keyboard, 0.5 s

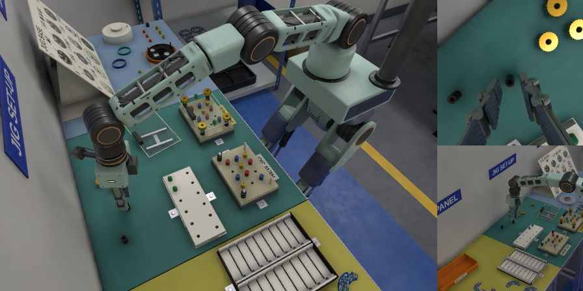R -251 701 404, -10 99 -1, -8 0 100, 28. Base. Camera 756, 0 77 64, 100 0 0

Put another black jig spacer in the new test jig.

> d1 f22 s1
